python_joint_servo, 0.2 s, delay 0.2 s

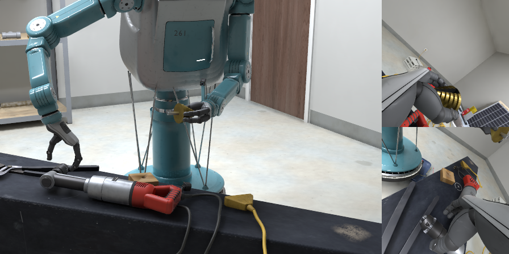R joints -19 63 3 84 -90 47 105, 293 -527 521, -19 -24 -95, 58 76 -31, 68, tips 15 6 124, 21 88 126, 4 89 126. L joints 26 -4 -51 72 18 10 81, 488 -188 688, 10 -99 5, -99 -10 6, 53, tips 13 -13 124, 22 -81 125, 4 -81 125. Torso joints 142. Camera 1961 -900 1101, -86 43 -27, 45 89 0
right.servo_j([-0.327, 1.097, 0.054, 1.466, -1.564, 0.829, 1.827])
right.gripper.move(0.068)
right.move_thumb(0.015, 0.006, 0.124)
right.move_index(0.021, 0.088, 0.126)
right.move_middle(0.004, 0.089, 0.126)
left.servo_j([0.448, -0.063, -0.882, 1.263, 0.322, 0.170, 1.408])
left.gripper.move(0.053)
left.move_thumb(0.013, -0.013, 0.124)
left.move_index(0.022, -0.081, 0.125)
left.move_middle(0.004, -0.081, 0.125)
torso.move(0.142)

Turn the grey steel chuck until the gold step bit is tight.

right.servo_j([-0.165, 0.991, -0.055, 1.260, -1.569, 0.830, 1.670])
right.gripper.move(0.048)
right.move_thumb(0.016, 0.014, 0.124)
right.move_index(0.021, 0.082, 0.126)
right.move_middle(0.004, 0.085, 0.126)
left.servo_j([0.361, 0.095, -0.810, 1.661, 0.451, -0.249, 1.515])
left.gripper.move(0.038)
left.move_thumb(0.021, -0.064, 0.105)
left.move_index(0.020, -0.045, 0.115)
left.move_middle(0.005, -0.061, 0.120)
